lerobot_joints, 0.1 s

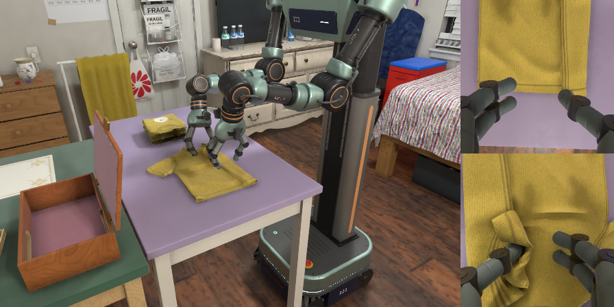R joints 9 -8 85 17 -82 -3, 517 -86 36, 20 42 -89, 98 0 22, 34, tips 0 -26 146, 12 25 147, -12 25 147. L joints 22 -7 85 9 -106 5, 528 132 107, 0 -26 -97, -100 0 0, 45, tips 0 32 146, 12 -31 147, -12 -31 147. Torso joints 790. Base. Camera 917 881 563, -42 -78 -46, -87 49 -3
{"right_j1.pos": 9.2, "right_j2.pos": -8.1, "right_j3.pos": 85.0, "right_j4.pos": 16.9, "right_j5.pos": -81.9, "right_j6.pos": -2.8, "right_grip.pos": 27, "right_thumb_x.pos": 0.0, "right_thumb_y.pos": -26.1, "right_thumb_z.pos": 145.9, "right_index_x.pos": 11.5, "right_index_y.pos": 24.8, "right_index_z.pos": 146.9, "right_middle_x.pos": -11.5, "right_middle_y.pos": 24.7, "right_middle_z.pos": 147.2, "left_j1.pos": 21.5, "left_j2.pos": -6.9, "left_j3.pos": 84.9, "left_j4.pos": 8.7, "left_j5.pos": -105.7, "left_j6.pos": 4.7, "left_grip.pos": 36, "left_thumb_x.pos": 0.0, "left_thumb_y.pos": 31.9, "left_thumb_z.pos": 145.7, "left_index_x.pos": 11.5, "left_index_y.pos": -30.6, "left_index_z.pos": 146.9, "left_middle_x.pos": -11.5, "left_middle_y.pos": -30.7, "left_middle_z.pos": 146.8, "t1.pos": 789.8, "forward.pos": 0.0, "left.pos": 0.0, "turn_left.pos": 0.0}

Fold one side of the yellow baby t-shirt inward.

{"right_j1.pos": 7.3, "right_j2.pos": -7.8, "right_j3.pos": 86.6, "right_j4.pos": 18.6, "right_j5.pos": -77.9, "right_j6.pos": -5.5, "right_grip.pos": 31, "right_thumb_x.pos": 0.0, "right_thumb_y.pos": -29.1, "right_thumb_z.pos": 145.9, "right_index_x.pos": 11.5, "right_index_y.pos": 27.8, "right_index_z.pos": 146.9, "right_middle_x.pos": -11.5, "right_middle_y.pos": 27.7, "right_middle_z.pos": 147.2, "left_j1.pos": 21.6, "left_j2.pos": -6.9, "left_j3.pos": 84.9, "left_j4.pos": 8.7, "left_j5.pos": -105.6, "left_j6.pos": 4.7, "left_grip.pos": 36, "left_thumb_x.pos": 0.0, "left_thumb_y.pos": 32.1, "left_thumb_z.pos": 145.7, "left_index_x.pos": 11.5, "left_index_y.pos": -30.6, "left_index_z.pos": 146.8, "left_middle_x.pos": -11.5, "left_middle_y.pos": -30.9, "left_middle_z.pos": 146.8, "t1.pos": 789.8, "forward.pos": 0.2, "left.pos": 0.1, "turn_left.pos": 0.0}
